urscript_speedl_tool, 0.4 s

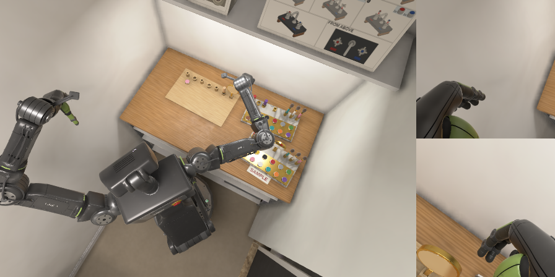R 194 1139 705, 1 100 1, 46 -1 89, 27, tips 15 26 124, 23 68 126, 7 68 125, -10 40 66, -22 39 59. L -522 769 377, 0 100 0, 47 0 -88, 96, tips 15 12 123, 21 -106 124, 4 -106 125, -13 -107 122, -28 -104 102. Base. Camera 1304, 0 95 32, 100 0 0

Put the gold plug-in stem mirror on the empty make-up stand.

speedl(in_tool([0.112, -0.015, -0.007, 0.01, -0.01, 0.08]), a=5) # right
rq_move(185) # right
set_thumb([0.000, 0.000, 0.000]) # right
set_index([0.000, 0.000, 0.000]) # right
set_middle([0.000, 0.000, 0.000]) # right
set_ring([0.000, 0.000, 0.000]) # right
set_little([0.000, 0.000, 0.000]) # right
speedl(in_tool([-0.001, -0.002, 0.001, 0.00, 0.00, 0.00]), a=5) # left
rq_move(0) # left
set_thumb([0.000, 0.000, 0.000]) # left
set_index([0.000, 0.000, 0.000]) # left
set_middle([0.000, 0.000, 0.000]) # left
set_ring([0.000, 0.000, 0.000]) # left
set_little([0.000, 0.000, 0.000]) # left
set_base([0.000, 0.000, 0.000])
